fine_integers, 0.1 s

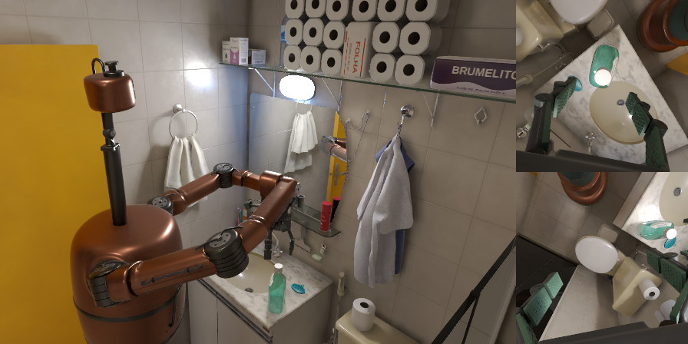R 507 64 506, 0 0 -100, 0 100 0, 138. L 564 329 319, 2 2 -100, -99 12 -2, 90. Camera 497 -1073 1258, -3 93 -37, 100 4 3
50670,6352,50555,19,-31405,1,13800,56403,32883,31936,-20698,23247,40,8962

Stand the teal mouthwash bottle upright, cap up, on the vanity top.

done
